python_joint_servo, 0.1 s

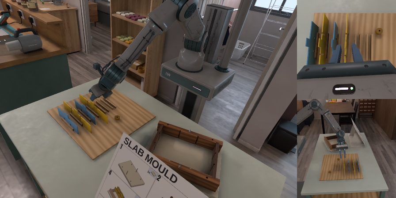R joints -15 52 -26 98 -31 32 -71, 607 -170 915, 7 -59 -80, -99 -12 0, 27. Torso joints 589. Base. Camera 1005 471 1454, -63 -50 -59, -67 74 9
arm.servo_j([-0.260, 0.899, -0.460, 1.716, -0.549, 0.552, -1.241])
arm.gripper.move(0.027)
torso.move(0.589)
base.move(0.000, 0.000, 0.000)

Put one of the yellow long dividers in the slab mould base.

arm.servo_j([-0.177, 0.957, -0.439, 1.614, -0.503, 0.617, -1.245])
